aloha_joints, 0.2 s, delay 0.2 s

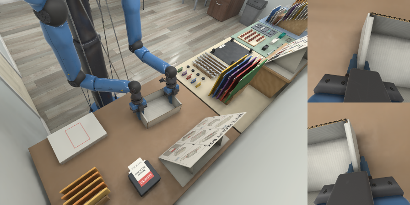R joints -30 -9 104 -14 -83 51, 403 -92 23, 30 -11 -95, -35 -94 -1, 14. L joints -8 -1 96 3 -78 -13, 486 143 21, 28 -10 -95, -35 -94 -1, 14. Torso joints 720. Base. Camera 735 -501 914, -30 50 -81, 80 60 7
[-0.143, -0.014, 1.673, 0.058, -1.366, -0.222, 0.15, -0.517, -0.158, 1.820, -0.247, -1.451, 0.883, 0.15, 0.720, 0.000, 0.000, 0.000]

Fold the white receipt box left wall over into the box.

[-0.141, -0.027, 1.685, 0.074, -1.353, -0.232, 0.30, -0.537, -0.176, 1.856, -0.279, -1.454, 0.900, 0.30, 0.719, 0.000, 0.000, 0.000]
